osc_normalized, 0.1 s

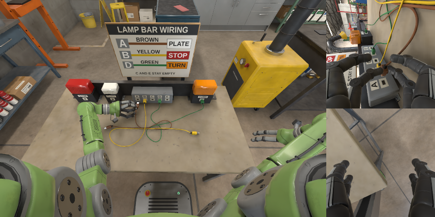R 315 -512 908, 11 2 -99, -54 -84 -8, 126, tips 18 -74 147, 18 74 147, -18 74 147, -18 -74 147. L 549 162 882, 26 -91 -32, -7 31 -95, 32, tips 18 24 130, 18 -24 130, -18 -1 139, -18 23 148. Base. Head 0 54. Camera 106 0 1502, 58 0 -81, 0 -100 0

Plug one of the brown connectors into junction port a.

[0.000, 0.000, 0.000, 0.000, 0.000, 0.000, -1.00, 0.000, 0.000, 0.000, 0.000, 0.000, 0.000, 0.000, 0.000, 0.000, 0.000, 0.000, 0.000, 0.000, 0.000, 0.000, 0.000, 0.000, 0.000, 0.49, 0.000, 0.000, 0.000, 0.000, 0.000, 0.000, 0.000, 0.000, 0.000, 0.000, 0.000, 0.000, 0.000, 0.000, 0.000, 0.000, 0.000]
